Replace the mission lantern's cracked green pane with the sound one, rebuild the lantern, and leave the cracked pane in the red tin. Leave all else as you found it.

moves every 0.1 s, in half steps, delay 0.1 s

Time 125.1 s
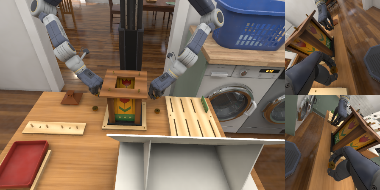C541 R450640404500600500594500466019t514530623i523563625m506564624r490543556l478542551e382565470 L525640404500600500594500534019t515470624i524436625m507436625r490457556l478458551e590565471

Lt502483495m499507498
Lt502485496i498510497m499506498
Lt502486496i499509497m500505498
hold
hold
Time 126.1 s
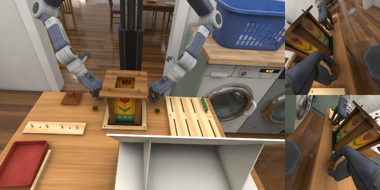C541 R450642404500600500594500465019t514530623i523563625m506564624r490543556l478542551e382565469 L525642404500600500594500534019t515471624i524437625m507436625r490457556l478458551e590565470

R500506503 L500506503
R500512503 L500512503
R500514503 L500514503
R499514502t502513496i499492498m500494498 L499512502t502489497i498507498m500504498
R499508502t500505499i500497499m500498499 L499508502t501496499i499502499m500501499
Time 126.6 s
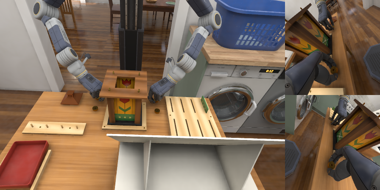C541 R450645404500600500594500465019t515530623i523563625m506564624r490543556l478542551e383566469 L525645404500600500594500534019t515471624i524437625m507436625r490457556l478458551e589566470

Rt500499500i500501500m500501500 Lt500501500i500499500m500499500
Rt500498500i500502500m500502500 Lt499502500i500498500m500498500
Rt500497500i500504500m500503500 Lt500503500i500497500m500497500
Rt500497500i500504500m500504500 Lt500504500i500496500m500496500
Rm500503500 Lt500505500i500495500m500496500r500502503l500501504
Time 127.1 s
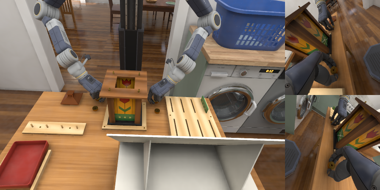C541 R450646404500600500594500465025t515527624i523566625m506567625r490543556l478542551e383566469 L524645404500600500594500534025t515473624i524433625m507434625r490457556l478458551e589566470

Ri500503500 Lr500503504l500501503
Lt500503500i500497500r500502506l501502506
Ri499502500 Lt500501500l500501503
Lt500499500l500500503
Lt500499500r500500502l500500502
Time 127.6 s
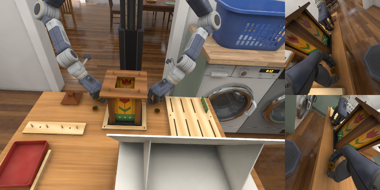C541 R450646404500600500594500465029t514525624i523569625m506569625r490543556l478542551e383566469 L525645404500600500594500534033t515478624i524429625m507430625r490460563l478460557e589566470

Lr500500502
R502496501 L500494503r500500502
R500476503i501500501 L502474501i500501500r500500502l501500501
R499450502t500495500i501505500m500505500r500499502l500499501 L504450501
R496424499t500486500i501513500m500514500r500498506l500499503 L517426498e532468502
R491406495t500486501i500514500m501514501r500498504l500499503 L531412494t500496500i500503500m500503500e539458503
